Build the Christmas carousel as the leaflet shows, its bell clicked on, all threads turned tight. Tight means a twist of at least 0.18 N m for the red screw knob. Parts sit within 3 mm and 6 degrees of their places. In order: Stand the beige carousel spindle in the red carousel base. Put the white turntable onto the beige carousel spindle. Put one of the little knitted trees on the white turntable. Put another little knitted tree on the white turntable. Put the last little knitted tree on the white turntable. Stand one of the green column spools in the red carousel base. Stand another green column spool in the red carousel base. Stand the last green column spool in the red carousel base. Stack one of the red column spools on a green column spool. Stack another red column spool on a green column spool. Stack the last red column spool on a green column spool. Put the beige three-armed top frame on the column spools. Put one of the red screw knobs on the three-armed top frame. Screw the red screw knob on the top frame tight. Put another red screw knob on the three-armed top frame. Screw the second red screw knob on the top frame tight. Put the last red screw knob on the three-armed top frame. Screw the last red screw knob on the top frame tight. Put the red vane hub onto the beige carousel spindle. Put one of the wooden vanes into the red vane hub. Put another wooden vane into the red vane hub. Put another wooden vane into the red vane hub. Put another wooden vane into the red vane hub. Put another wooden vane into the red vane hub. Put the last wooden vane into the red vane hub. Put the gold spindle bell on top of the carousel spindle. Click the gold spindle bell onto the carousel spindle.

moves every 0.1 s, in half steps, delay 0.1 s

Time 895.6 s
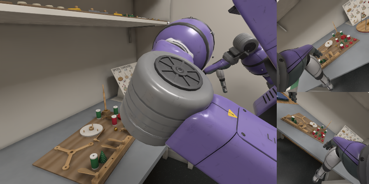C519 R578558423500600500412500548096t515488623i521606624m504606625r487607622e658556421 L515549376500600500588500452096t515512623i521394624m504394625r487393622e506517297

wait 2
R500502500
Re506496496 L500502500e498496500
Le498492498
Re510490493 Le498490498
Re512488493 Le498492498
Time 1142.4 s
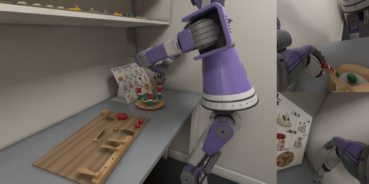C519 R544580606495591542488458590096t515488623i521606624m504606625r487607622e599492575 L535584543500600503401500485021t517471624i524435625m506435625r490458556e510527469

L500500500500464500500t500501500m500499500r500501501
L500500500500436498500t500501500i500498500m500498500e456508445
L500500498502418496500t500501499i500497500m500498499
L500500498502414498500t501501500m500497500
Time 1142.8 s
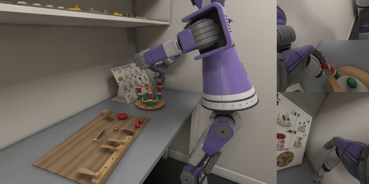C519 R544580606495591542488458590096t515488623i521606624m504606625r487607622e599492575 L535584543499600502412501452025t517474625i524434625m506434625r490459557e502528459

L500502498500414498500m500498500
L502500500500414496500t500502500i500501500r500500501e483516459
L502500500502418496500t499501500i500500501r500501505
L500500500502416496500t498501500m500499500r500501506
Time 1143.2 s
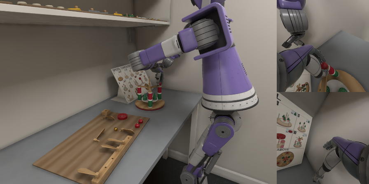C519 R544580606495591542488458590096t515488623i521606624m504606625r487607622e599492575 L535584543499600502458502409029t517475624i524432625m506431625r490459558e498531450

L498498502502428498500i500499500r500501506
L500500502502462498500i500499500r500500504
L500500500500490500500r500500503
hold
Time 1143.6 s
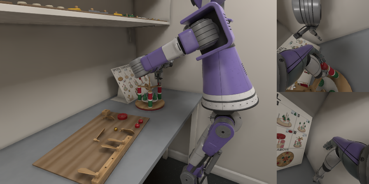C519 R544580606495591542488458590096t515488623i521606624m504606625r487607622e599492575 L535584543500600504498504400030t515476624i524431625m506430625r490460565e500535450

hold
Lt500495500i500505500m500504500
Li500510500m500510500
Lt500495500i500506500m500510500
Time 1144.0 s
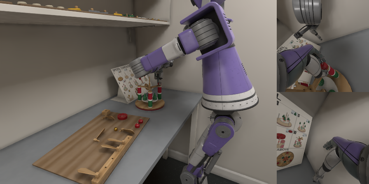C519 R544580606495591542488458590096t515488623i521606624m504606625r487607622e599492575 L535584543500600503498503400024t515473625i524435626m506434625r490460566e500535450

Lt500499500i500501500m501500500
Lt501488497i499504498m500502498r500500499
Lt502478493i498509497m500507496r500500497
Lt503471489i498514495m499513494
Lt503473490r500500497
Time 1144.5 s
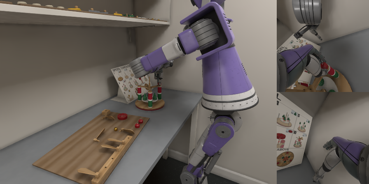C519 R544580606495591542488458590096t515488623i521606624m504606625r487607622e599492575 L535584543500600503498503400021t515470624i524435626m506435625r490460564e500535450

L500500502500510500500t503473490i497515495m499514494r500500497
L500500502500532500500i497515495
L500500500500550502500r500500497
L500500500500554502500
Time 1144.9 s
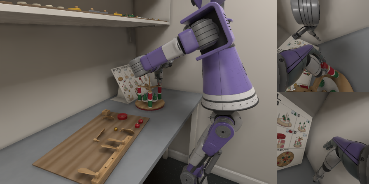C519 R544580606495591542488458590096t515488623i521606624m504606625r487607622e599492575 L535584543500600503481503402020t517470624i524436625m506436625r490460561e498532450

L502500500500554502500t500473489m500512495r500499497
L502500500500556502500
L502500500500558502500
L500500500500556502500r500499499
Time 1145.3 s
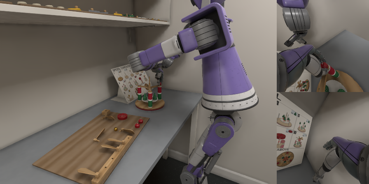C519 R544580606495591542488458590096t515488623i521606624m504606625r487607622e599492575 L535584543499600503443502418019t518470624i524436625m506437625r490459557e499528453

L500500500500546500500
L502500500500524500500
Lt497473490r500499499
hold
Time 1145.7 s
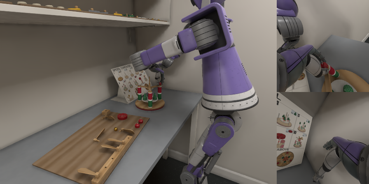C519 R544580606495591542488458590096t515488623i521606624m504606625r487607622e599492575 L535584543500600503424502435019t518470624i524436625m506437625r490458557e500528456

hold
L500500500500518500500t497470488i498516495m500512495
L500500500500536502500t498468486i497517494m500513494
L500500500500542502500i497518494
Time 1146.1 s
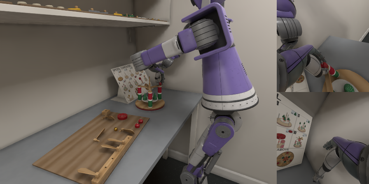C519 R544580606495591542488458590096t515488623i521606624m504606625r487607622e599492575 L535584543500600503416502445019t518470624i524436625m505437625r490457556e502529459

L500500500500542502500t497468487
L500500500500542502500
L500500500500538502500
L500500500500524502500
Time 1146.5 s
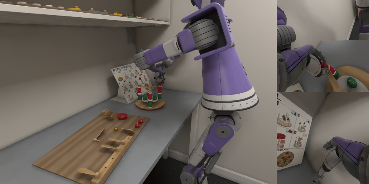C519 R544580606495591542488458590096t515488623i521606624m504606625r487607622e599492575 L535584543500600503404501473018t519469624i525436626m505437625r490457556e507528466

Lt495469487m500514494
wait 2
Lt497484494i498509497m501507497
Lt501500500i500500501m501500500
Lt500501500i500499500m500499500
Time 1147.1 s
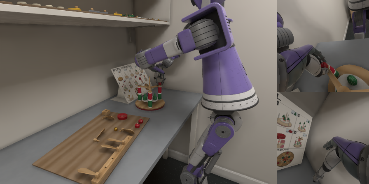C519 R544580606495591542488458590096t515488623i521606624m504606625r487607622e599492575 L535584543500600504403501476020t519470624i525435626m505436625r490457556e508528467

Lt499501500i500499500m500499500
L500500500t499501500i500498499m500498500
Lt499502500i500497500m500498500
Lt498509500i500492500m500491500r500501504
Lt497509500i499493500m500491500r500503506
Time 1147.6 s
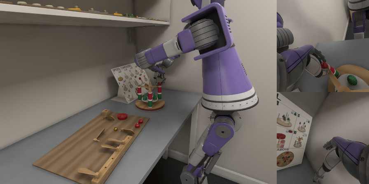C519 R544580606495591542488458590096t515488623i521606624m504606625r487607622e599492575 L535584543499600503403500477029t519475625i525431626m505431625r490457557e508527467

Lt497506500m501494500r500503507
Lm501499500r500501505
Lr500500504
hold
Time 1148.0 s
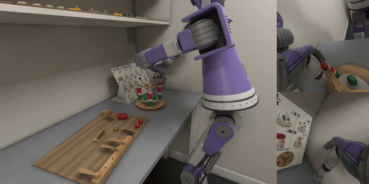C519 R544580606495591542488458590096t515488623i521606624m504606625r487607622e599492575 L535584543499600503403500477040t516481624i524426626m506426625r490460564e508527467

L500490500
L500470500t499499500r500500501
L501466488
L506478466e470490470
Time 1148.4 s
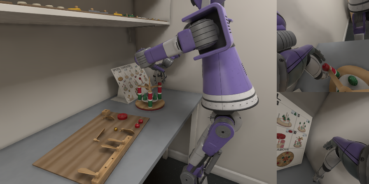C519 R544580606495591542488458590096t515488623i521606624m504606625r487607622e599492575 L535579542499600504403500477040t515480624i524426626m506426625r490460566e506526466

L500492442
L485498421
L472504408
L462506404
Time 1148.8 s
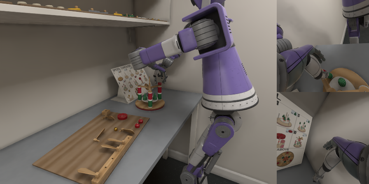C519 R544580606495591542488458590096t515488623i521606624m504606625r487607622e599492575 L533578526499600504403500477039t515480624i524426626m506426625r490460566e496526450

L458510405e464502406
L454512405e470496406
L454512407498506498500e480498413
L452516407496514498500e487498421
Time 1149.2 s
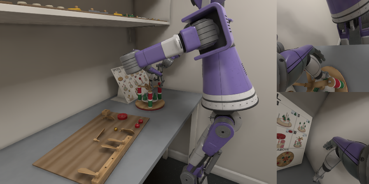C519 R544580606495591542488458590096t515488623i521606624m504606625r487607622e599492575 L523581505499600504402500478039t515480624i524426626m506426625r490460566e490527429

L452518409496522500500e492496432
L452518409498528500500e494496440
L450520411498532500500e497494446
L450524413496534500500e499494454
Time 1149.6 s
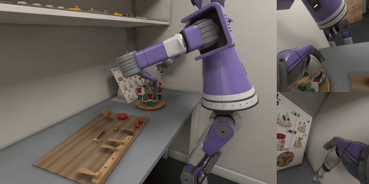C519 R544580606495591542488458590096t515488623i521606624m504606625r487607622e599492575 L513585485500600503400500498039t515480624i524426626m506426625r490460566e489526415

L450526415496536500500e501494460
L451528417496536500500e502494464
L449534417496536500500
L448540415498536502500
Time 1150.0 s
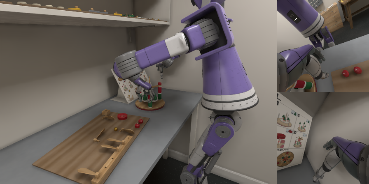C519 R544580606495591542488458590096t515488623i521606624m504606625r487607622e599492575 L502591466501600501403500525039t515480624i524426626m506426625r490460566e489525406

L453546423498532502500
L459554430498528500500
L468558446496522500500
L478558465498516502500
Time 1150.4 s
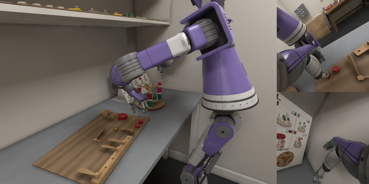C519 R544580606495591542488458590096t515488623i521606624m504606625r487607622e599492575 L493602450501600500410501544039t515480624i524426626m506426625r490460566e491527401

L491542487500510502500
L498518496
hold
hold
